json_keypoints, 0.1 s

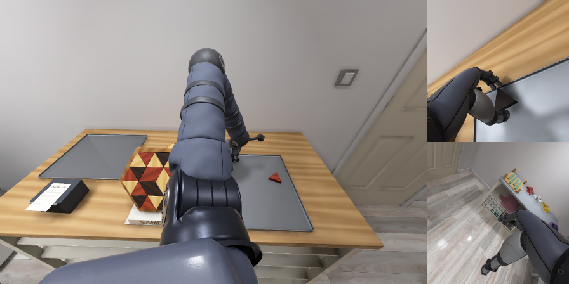R 598 -216 414, 0 0 -100, 100 0 0, 96, tips 15 -12 123, 21 106 124, 4 106 125, -13 107 122, -28 104 102. L 281 683 28, 0 0 -100, -1 -100 0, 55, tips 15 -12 124, 24 -82 126, 6 -82 125, -10 -40 66, -21 -39 59. Base. Head 80 37. Camera 66 85 596, 14 78 -60, 98 -18 0
{"right": {"points": [597.8, -216.3, 533.9, 539.7, -216.3, 413.9, 655.7, -216.2, 413.8], "thumb": [15.0, -12.0, 123.1], "index": [21.1, 105.6, 124.2], "middle": [4.0, 106.3, 125.3], "ring": [-12.5, 106.7, 121.6], "little": [-28.1, 104.4, 102.2]}, "left": {"points": [280.9, 682.7, 147.9, 280.8, 645.3, 27.8, 281.9, 720.8, 28.0], "thumb": [14.6, -11.5, 124.5], "index": [24.1, -81.7, 125.5], "middle": [5.9, -82.3, 125.5], "ring": [-10.0, -40.1, 65.9], "little": [-21.1, -39.2, 59.3]}, "base": [0.0, 0.0, 0.000], "head": [1.391, 0.650]}

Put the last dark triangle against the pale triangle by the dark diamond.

{"right": {"points": [597.7, -216.1, 533.9, 539.6, -216.1, 413.9, 655.6, -216.1, 413.8]}, "left": {"points": [280.4, 680.9, 147.8, 280.2, 643.9, 27.7, 281.6, 718.3, 27.9], "thumb": [14.7, -13.6, 124.5], "index": [24.1, -79.8, 125.5], "middle": [5.9, -80.3, 125.5], "ring": [-10.1, -40.2, 65.7], "little": [-20.8, -39.2, 59.3]}, "head": [1.390, 0.649]}
